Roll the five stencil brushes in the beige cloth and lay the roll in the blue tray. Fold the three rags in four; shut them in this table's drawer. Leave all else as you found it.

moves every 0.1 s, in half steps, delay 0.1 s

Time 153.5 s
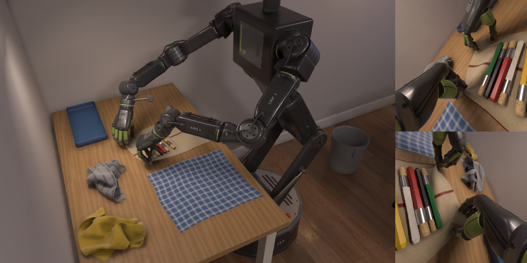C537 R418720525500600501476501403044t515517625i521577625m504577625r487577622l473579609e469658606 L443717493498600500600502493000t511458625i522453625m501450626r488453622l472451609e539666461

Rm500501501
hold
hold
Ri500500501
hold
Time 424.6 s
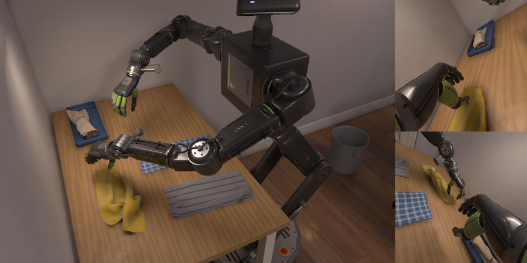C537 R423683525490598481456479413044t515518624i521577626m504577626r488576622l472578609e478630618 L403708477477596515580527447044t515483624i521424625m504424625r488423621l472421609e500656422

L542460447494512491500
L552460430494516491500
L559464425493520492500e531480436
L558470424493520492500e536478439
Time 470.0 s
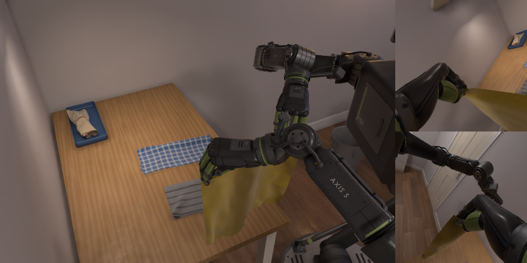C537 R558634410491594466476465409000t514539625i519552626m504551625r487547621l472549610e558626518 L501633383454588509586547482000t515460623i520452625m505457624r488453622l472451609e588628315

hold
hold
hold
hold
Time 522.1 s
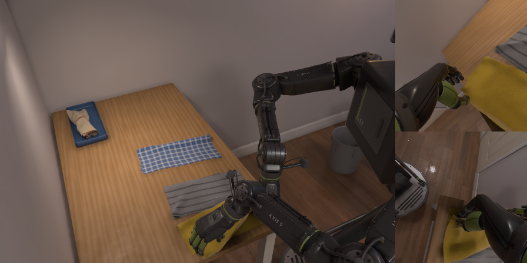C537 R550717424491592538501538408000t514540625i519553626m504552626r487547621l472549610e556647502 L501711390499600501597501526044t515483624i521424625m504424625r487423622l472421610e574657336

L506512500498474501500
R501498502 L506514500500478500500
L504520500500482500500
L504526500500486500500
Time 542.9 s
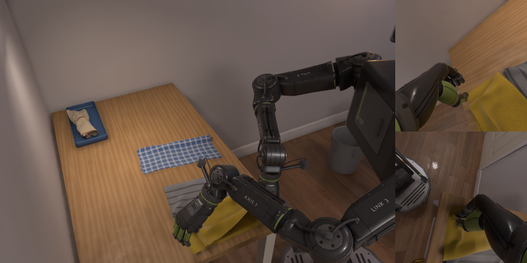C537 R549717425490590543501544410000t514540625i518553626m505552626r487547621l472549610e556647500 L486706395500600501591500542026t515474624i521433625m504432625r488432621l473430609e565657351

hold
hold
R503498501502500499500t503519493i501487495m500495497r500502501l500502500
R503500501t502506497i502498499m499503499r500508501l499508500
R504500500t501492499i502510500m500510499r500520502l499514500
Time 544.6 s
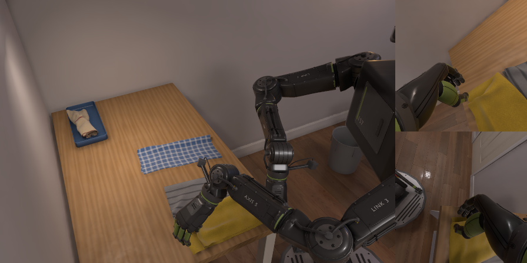C537 R556715419497596528493528404027t515526624i521568625m504568625r488568621l473570610e557650504 L486706395500600501591500542026t515474624i521433625m504432625r488432621l473430609e565657351

R507462497476520499500 L503496501
R505458502476520499500
R502460506477518501500
R500466506477514501500
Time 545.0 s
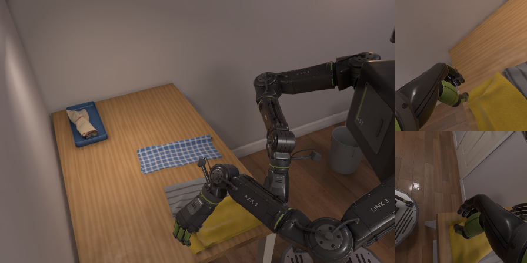C537 R556708418500599513480513403027t515526624i521568625m504568625r488568621l473570610e559651510 L487706395500600501591500542026t515474624i521433625m504432625r488432621l473430609e565657351

R500474506477510501500
R501484504
R503494501496502500500
hold
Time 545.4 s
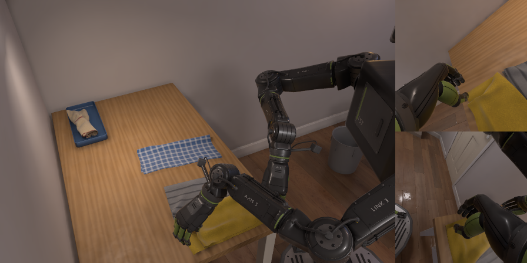C537 R556703418500600500474500403027t515526624i521568625m504568625r488568621l473570610e562653518 L487706395500600501591500542026t515474624i521433625m504432625r488432621l473430609e565657351

hold
hold
B499500501
B495496506
R503498501 B486489517
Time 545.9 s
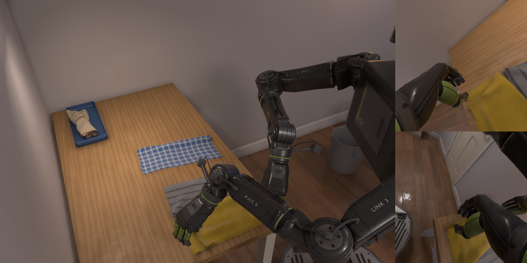C537 R556703418501600500474500403027t515526624i521568625m504568625r488568621l473570610e562653518 L487706395500600501590500543026t515474624i521433625m504432625r488432621l473430609e565657351

B475482529
B466475540
B459468549
B453464556
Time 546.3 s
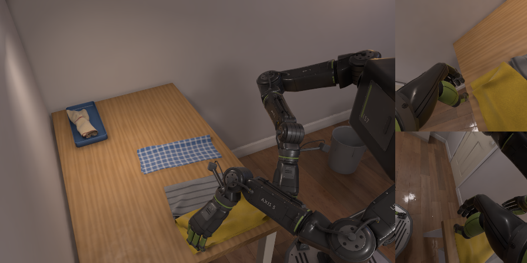C537 R570703418500600501484501401027t515526624i521568625m504568625r488568621l473570610e567653519 L503706389500600501586500551026t515474624i521433625m504432625r488432621l473430609e589657353

B450461560
B450460561
B451461560
B453464556
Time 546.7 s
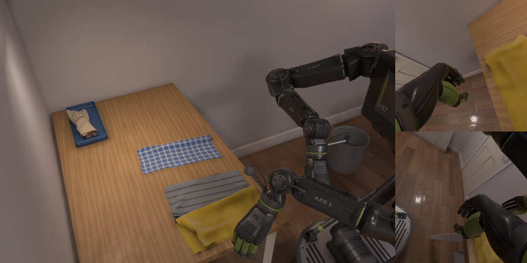C537 R595703424500600501501501400027t515526624i521568625m504568625r488568621l473570610e574653522 L534706383499600500576500566026t515474624i521433625m504432625r488432621l473430609e626657363

B459468549
B465473542
B474480531
B484488519
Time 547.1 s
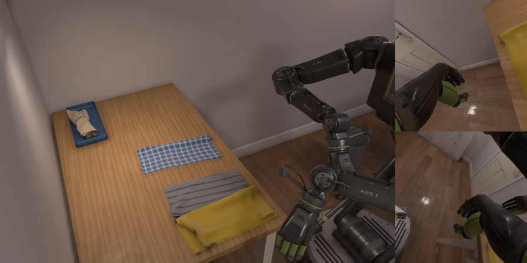C537 R614703431500600500515500401027t515526624i521568625m504568625r488568621l473570610e579653524 L559705382499600500566500575026t515474624i521433625m504432625r488432621l473430609e650657374

B494496507
hold
hold
hold
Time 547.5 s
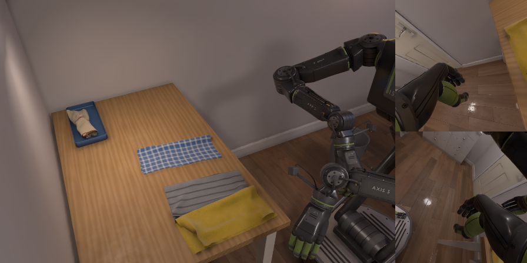C537 R616703432500600500517500402027t515526624i521568625m504568625r488568621l473570610e579653525 L562706382499600500564500577026t515474624i521433625m504432625r488432621l473430609e652657375

hold
hold
hold
hold
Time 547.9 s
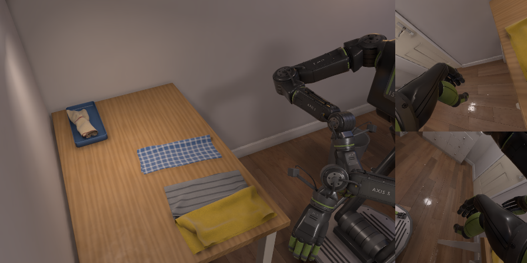C537 R616703432500600500517500402027t515526624i521568625m504568625r488568621l473570610e579653525 L563706382499600500564500577026t515474624i521433625m504432625r488432621l473430609e652657375

R499498503t500498500i500502500m500502500r500502500l500502500 Lt500501500i500498500m500498500r500498500l500498500
R495498515498506501500t500496500i500504500m500504500r500504500l500504500 L500498504500504500500t500513500i500486500m500486500r500488500l500488500
R488498530496512500500 L499496509501508502500t500521500i500478500m500481500r500481501l500481500
R480500542493518498500 L499496513501510502500m500481500r500483500
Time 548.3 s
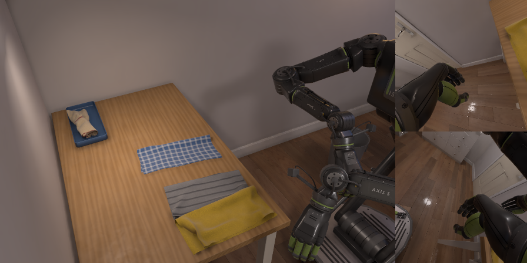C537 R615703434500600500515500401031t515523624i521570625m504570625r488571621l473572610e579654529 L562706382499600500565500576039t515480624i521425626m504425625r488426622l472423609e653657375

R475502546491520499500 L495496515501512502500r500488500
R470504550490522502500 L495498515501514502500
R466504556489524500500 L495498515501516502500m500499500
R465504559489526500500 L494498517501518502500t500501500
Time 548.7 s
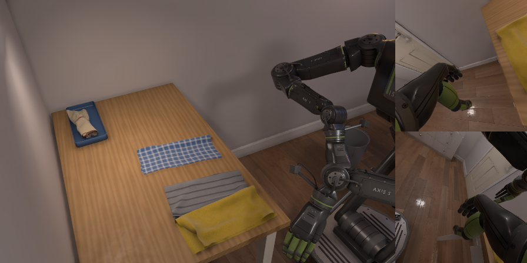C537 R609704443500600493499493400034t515522624i521571625m504572625r488572621l473574610e582656545 L561706385498600501572500569069t515495624i521411625m504410625r487410622l472410609e653657374

R464506561488528503500 L493496520503518501500
R463508564488530503500 L493496520503520501500
R459506565486530503500 L493496520501522502500
R458508564487530505500 L493498520501522502500
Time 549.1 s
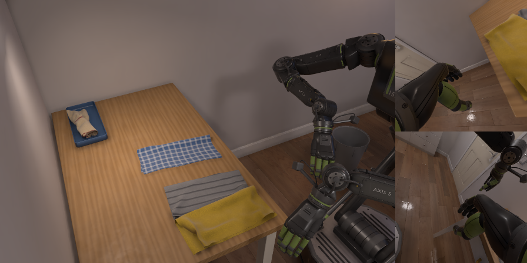C537 R601706456497599484478484404034t515522624i521571625m504572625r488572621l473574610e590658564 L559706389498600503582500558070t515496624i521411625m504411625r487410622l472410609e653657374

R459508561487530505500 L493498520503522501500
R462510556487528505500e540490564 L493498520503522501500
R463510553488526507500 L491496521503522501500
R463510549488526507500 L492498523503522501500
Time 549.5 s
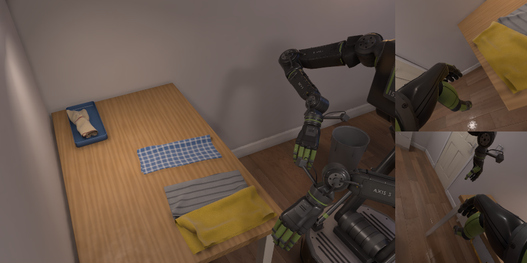C537 R592707467490597476461474412034t515522624i521571625m504572625r488572621l473574610e597657576 L558706393498600504589500545070t515496624i521411625m504411625r487410622l472410609e653657374

R464510546488526507500 L491498521503522503500
R462514545487526510500 L494498522503522503500
R461516543487526511500 L493498520503522501500e494492502
R458520542487526511500 L493498520503520501500
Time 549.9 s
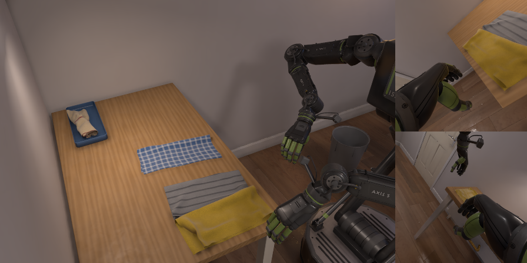C537 R582710478478593470445463425034t515522624i521571625m504572625r488572621l473574610e607656587 L555706398498600507596500528070t515496624i521411625m504411625r487410622l472410609e652656375

R456522541486526514500 L492496518503520501500
R456524536486524514500 L494498517503518501500
R455526533488524513500 L495496515503518501500
R454528526488522513500 L497498514503516501500
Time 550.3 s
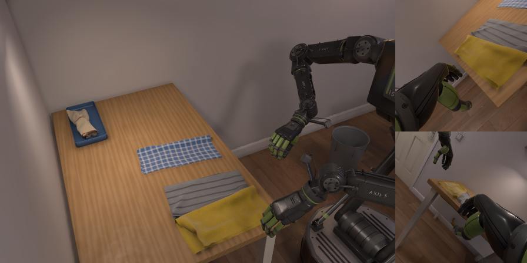C537 R572716487464587466436451441034t515522624i521571625m504572625r488572621l473574610e613660589 L553706402499600508599500514070t515496624i521411625m504411625r487410622l472410609e651656376

R456530524491520514500 L497498514503514501500
R455534517494516511500e505530485 L496498512502512499500
R455536511495512508500 L495496510502512499500
R455540505495508508500 L497496508500510500500
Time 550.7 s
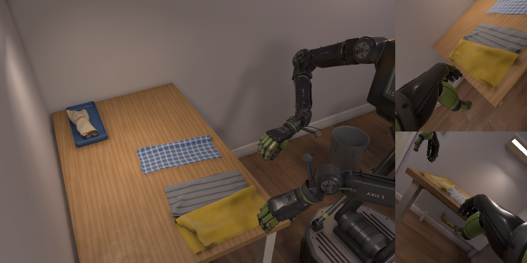C537 R563722491454582466434442452034t515522624i521571625m504572625r488572621l473574610e615665588 L552706405500600510600500505070t515496624i521411625m504411625r487410622l472410609e650656377

R460540501496506506500 L500498504500506500500
R476524499499504503500
R493506498
hold
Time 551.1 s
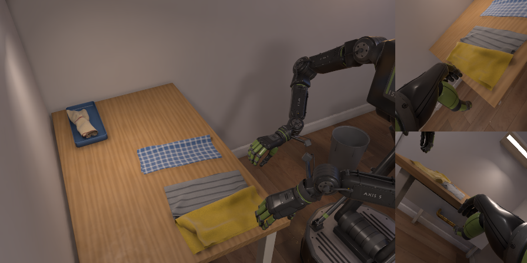C537 R554730491449579466434439457034t515522624i521571625m504572625r488572621l473574610e616671583 L551706406500600510600500500070t515496624i521411625m504411625r487410622l472410609e649656378

hold
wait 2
R503498497 L503500497
hold
L506498498
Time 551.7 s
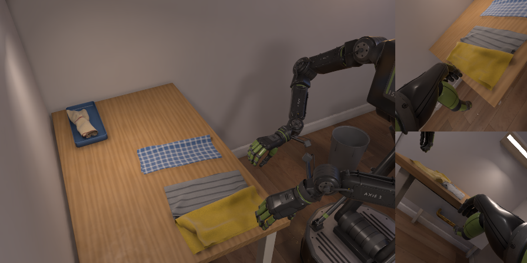C537 R554730491449579466434439457034t515522624i521571625m504572625r488572621l473574610e616672583 L552706406500600510600500500070t515496624i521411625m504411625r487410622l472410609e649656377

R502496499
hold
Rt500504500i500496500m500496500r500496500l500497500
R499502498i500498500m500499500
R497506497i500497500m500497500
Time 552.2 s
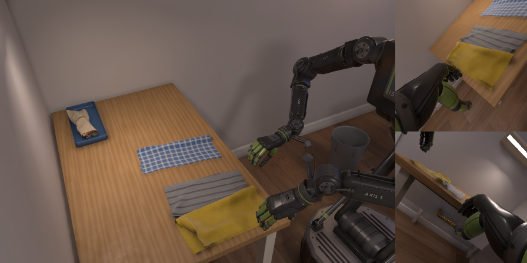C537 R554730491449579466434439457033t515522624i521571625m504571625r488572621l473573610e616671583 L552706406500600510600500500070t515496624i521411625m504411625r487410622l472410609e649656377

R496506495t500505499i500498499
R496504495501502502500t500500501i500499500m500499500
R495506498t500506499i500496499m500498499
R495508498t500498501i500501501m500499500
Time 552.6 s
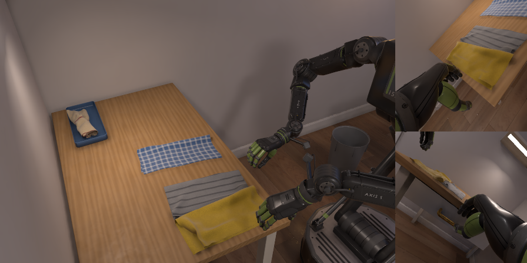C537 R553732490448579467434438457026t515527624i521568625m504568625r488568621l473571610e616673581 L552706406500600510600500500070t515496624i521411625m504411625r487410622l472410609e649656377

R496506495
R496506495i500502501
R495508498500502500500
R497506497 L502498499
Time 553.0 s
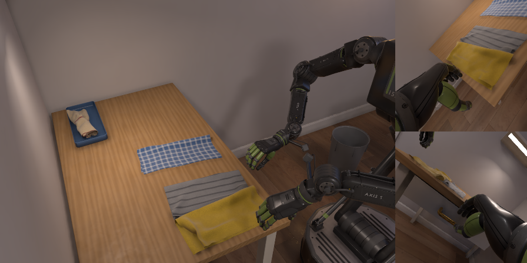C537 R551734490448579467434438458027t515526624i521568626m504567625r488568621l473571610e616675580 L552706406500600510600500500070t515496624i521411625m504411625r487410622l472410609e649656377

R497506497
R497506497
R496506495
R494506496
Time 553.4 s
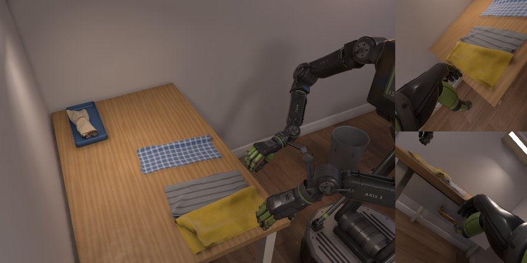C537 R550736489448579467433438458027t515526625i521568626m504567625r488568621l473571610e616677578 L552706406500600510600500500070t515496624i521411625m504411625r487410622l472410609e649656377

R495508498500502500500
R497506497
R496506495
R494506496
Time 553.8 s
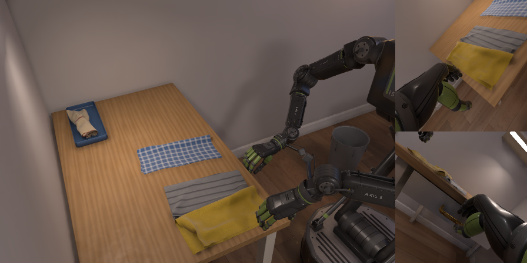C537 R548738488448579468433438459027t515526625i521568626m504567625r488568621l473571610e616678576 L552706406500600510600500500070t515496624i521411625m504411625r487410622l472410609e649656377

R495506498
R497506497500502500500
R496506495
R496506495
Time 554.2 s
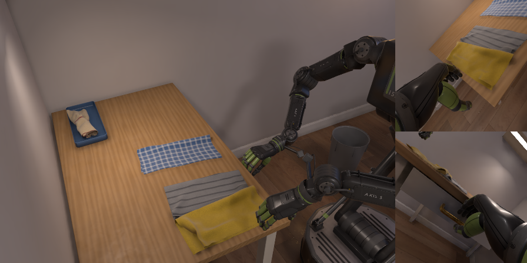C537 R547739488447579468433438459027t515526625i521568626m504567625r488568621l473571610e616679575 L552706406500600510600500500070t515496624i521411625m504411625r487410622l472410609e649656377

R495508498
R497506497
R499502498
hold
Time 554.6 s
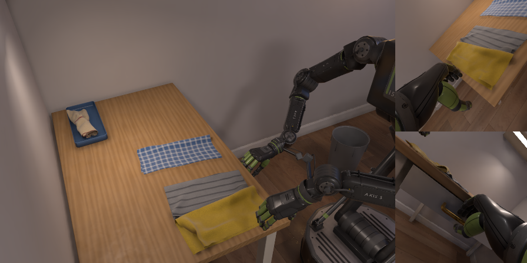C537 R546741487447579468432439459027t515526625i521568626m504567625r488568621l473571610e615681573 L552706406500599510600500500070t515496624i521411625m504411625r487410622l472410609e649656377

hold
R502498499
Rt500506500i500494500m500495500r500496500l500495500
hold
Ri500494500m500495500r500496500l500495500
Rt500505500i500494500m500495500r500496500l500494500
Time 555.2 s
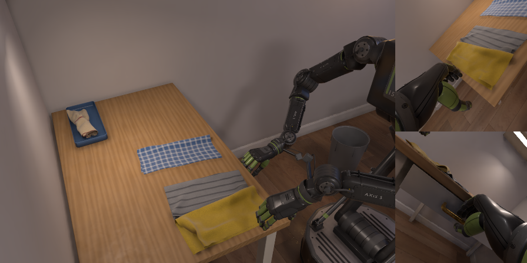C537 R546741487447579468432439459019t515530625i521564626m504564625r488565621l473567610e615681573 L552706406500599510600500500070t515496624i521411625m504411625r487410622l472410609e649656377

Rt500505500i500494500m500495500r500496500l500494500
Ri500493500m500495500r500496500l500494500
Ri500498499m500495500r500496500l500494500
Rt500500499m500495500r500496500l500494500
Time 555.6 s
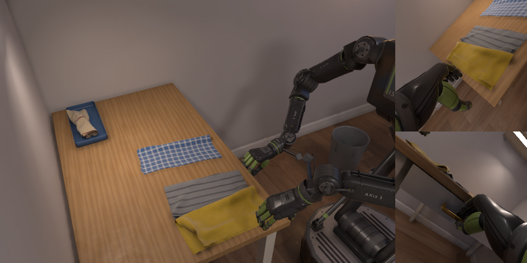C537 R546741487447579468432438459010t515534625i521559626m504558625r488561621l473561610e615681573 L552706406500599510600500500070t515496624i521411625m504411625r487410622l472410609e649656377

Rt500509498i499493498m500498499r500491500l500494500
Rt502521492i499486496m500496497
Rt504532485i498480492m501493495
Rt504534483i498480491m501492495r500495498
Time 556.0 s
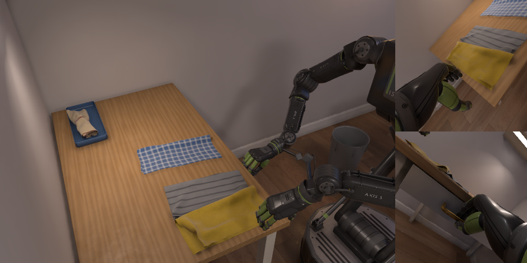C537 R546741487447579468433438459007t515535625i521557626m504557625r488555622l473553610e615681573 L552706406500599510600500500070t515496624i521411625m504411625r487410622l472410609e649656377

Ri499479491m501491496r501493497l500499500
Rt504533484
hold
hold
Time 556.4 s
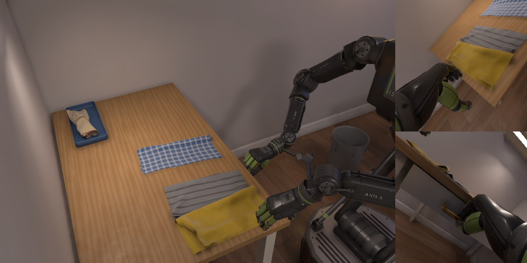C537 R546741487447579468433439459005t515536624i518557626m504557625r487555622l473553610e615681573 L552706406500599510600500500070t515496624i521411625m504411625r487410622l472410609e649656377

hold
hold
Rt502532484
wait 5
Rt504533484r501494497
R504498500
R509498501
R512498504
R517498506
R522498506
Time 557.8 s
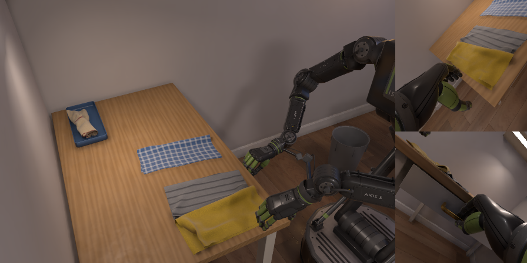C537 R546741487447579468433438459005t516537624i519557626m504557625r488555622l473552610e616681574 L552706406500599510600500500070t515496624i521411625m504411625r487410622l472410609e649656377

R527498509
R530498510
R532498511
R535498512
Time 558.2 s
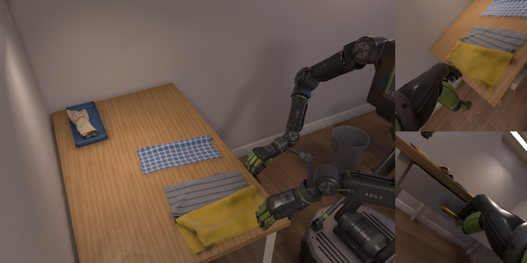C537 R550741489447579468433438459005t516537624i519557626m505557625r488555622l473552610e618680576 L552706406500600510600500500070t515496624i521411625m504411625r487410622l472410609e649656377

R536498514
R537498513
R537498513
R537498513
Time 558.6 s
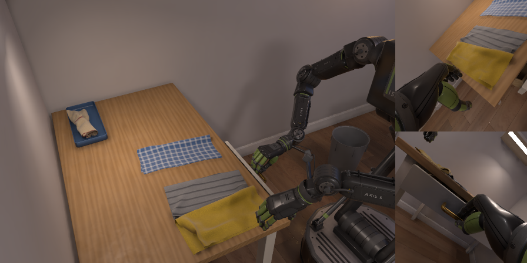C537 R556741492447579468433438459005t516537624i519557626m505557625r488555622l473552610e620679579 L552706406500599510600500500070t515496624i521411625m504411625r487410622l472410609e649656377

R537498513
R540498514
R540498514
R539500513
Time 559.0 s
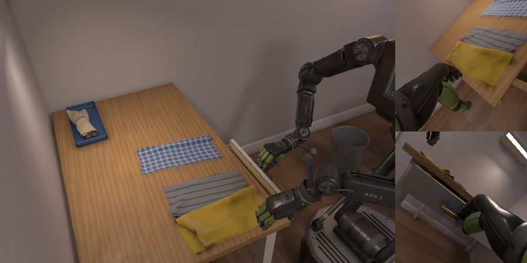C537 R563741496447579468433438459005t516537624i519557626m505557625r488555622l473552610e623677583 L552706406500599510600500500070t515496624i521411625m504411625r487410622l472410609e649656377

R537500513
R537498513500500500500
R537500511
R536500510
